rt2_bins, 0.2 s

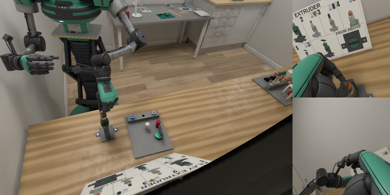R 433 48 353, -27 96 -5, 86 27 43, 96, tips 15 -12 123, 21 106 124, 4 106 125, -13 107 122, -28 104 102. L 564 251 182, 14 -22 -96, -83 -55 0, 2, tips 15 -35 124, 16 -59 125, 7 -45 63, -10 -43 56, -22 -42 51. Camera 995 408 737, -69 5 -73, 1 100 7

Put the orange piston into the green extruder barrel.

0 128 128 128 128 128 128 0 128 128 128 128 128 128 128 128 128 128 128 128 128 128 128 128 128 127 119 111 128 254 128 128 128 128 128 128 128 128 128 128 128 128 128 128 128
